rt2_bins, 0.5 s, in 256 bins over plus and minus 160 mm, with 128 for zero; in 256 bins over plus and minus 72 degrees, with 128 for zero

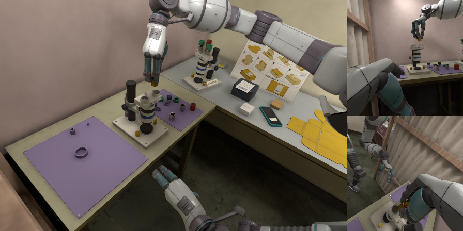R 671 -200 271, -1 0 -100, -15 99 0, 15, tips 22 38 153, 34 73 154, 10 74 155. L 459 18 30, 32 -60 -74, -89 9 -46, 119, tips 21 14 152, 30 -130 154, 6 -130 154. Base. Camera 402 366 636, 22 -72 -65, -91 -39 13

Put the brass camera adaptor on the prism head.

0 144 141 111 128 128 129 254 128 128 128 128 128 128 128 128 128 128 128 128 128 128 128 0 128 128 128 128 128 128 128 128 128 128 128 128
